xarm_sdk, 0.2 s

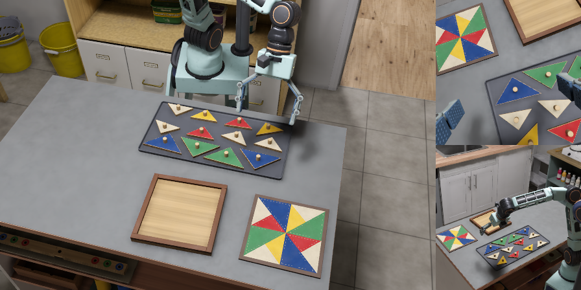R 483 217 177, 46 -12 -88, -25 -97 0, 138. Camera 1375 163 1074, -66 -6 -75, -8 100 -1
arm.set_servo_cartesian([482.8, 216.6, 176.8, 179.7, -28.6, -14.3])
arm.set_gripper_position(850)

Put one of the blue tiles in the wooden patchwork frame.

arm.set_servo_cartesian([482.7, 217.1, 156.9, 179.7, -28.6, -14.3])
